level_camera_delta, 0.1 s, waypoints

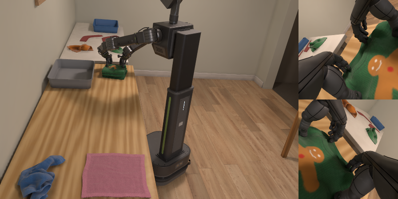R -157 915 2389, 0 100 0, -36 0 93, 57, tips 13 3 104, 18 73 105, 3 73 105, -11 73 102, -24 75 92. L -275 916 2390, 1 100 0, -36 0 -93, 54, tips 13 -4 105, 18 -70 105, 4 -72 105, -11 -70 102, -23 -71 92. Base. Camera 964, 4 46 89, 100 -10 0

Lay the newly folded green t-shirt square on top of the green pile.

R500501500500501500499t499502500i500500500m500500500r500500500l500500500 L500501500500500501486t500488500i500506500m500503500r500503500l500502500 B500500500
